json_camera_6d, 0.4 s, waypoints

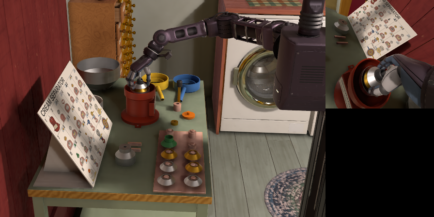R -91 -93 1850, -2 90 44, -89 18 -42, 54, tips 13 5 105, 20 72 105, 5 72 105, -9 36 47, -19 35 42. Base. Camera 892, 2 -89 -45
{"arm": {"position": [-0.091, -0.093, 1.850], "rotation": [0.460, 0.401, -0.792, -0.888, 0.183, -0.423], "gripper": 0.054, "thumb": [0.013, 0.005, 0.105], "index": [0.020, 0.072, 0.105], "middle": [0.005, 0.072, 0.105], "ring": [-0.009, 0.036, 0.047], "little": [-0.019, 0.035, 0.042]}, "base": [0.000, 0.000, 0.000]}

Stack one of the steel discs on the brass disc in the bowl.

{"arm": {"position": [-0.081, -0.100, 1.785], "rotation": [0.459, 0.401, -0.792, -0.888, 0.181, -0.423], "gripper": 0.068, "thumb": [0.013, -0.001, 0.105], "index": [0.020, 0.080, 0.105], "middle": [0.005, 0.080, 0.105], "ring": [-0.009, 0.034, 0.050], "little": [-0.018, 0.033, 0.046]}, "base": [0.000, 0.000, 0.000]}
